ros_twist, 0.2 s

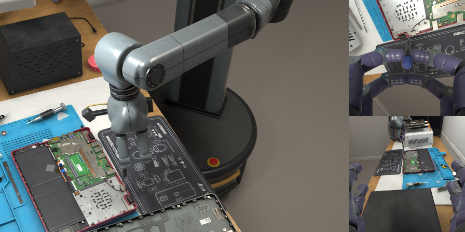R 500 -374 261, 61 73 -29, 74 -66 -9, 151, tips 22 -87 176, 22 87 176, -22 87 176, -22 -87 176. L 794 55 143, 6 17 -98, -88 -47 -13, 4, tips 22 12 156, 22 -11 155, -22 -6 154, -22 7 154. Camera 1526 309 1039, -70 -17 -70, -31 95 9

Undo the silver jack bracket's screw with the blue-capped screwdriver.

right_twist: {linear: {x: 0.000, y: 0.000, z: 0.000}, angular: {x: 0.00, y: 0.00, z: 0.00}}
right_gripper: {position: 0.151}
right_thumb: {thumb_x: 0.000, thumb_y: 0.000, thumb_z: 0.000}
right_index: {index_x: 0.000, index_y: 0.000, index_z: 0.000}
right_middle: {middle_x: 0.000, middle_y: 0.000, middle_z: 0.000}
right_ring: {ring_x: 0.000, ring_y: 0.000, ring_z: 0.000}
left_twist: {linear: {x: -0.033, y: -0.025, z: -0.004}, angular: {x: -0.16, y: -0.10, z: 2.00}}
left_gripper: {position: 0.000}
left_thumb: {thumb_x: 0.000, thumb_y: 0.000, thumb_z: 0.000}
left_index: {index_x: 0.000, index_y: 0.000, index_z: 0.000}
left_middle: {middle_x: 0.000, middle_y: 0.000, middle_z: 0.000}
left_ring: {ring_x: 0.000, ring_y: 0.000, ring_z: 0.000}
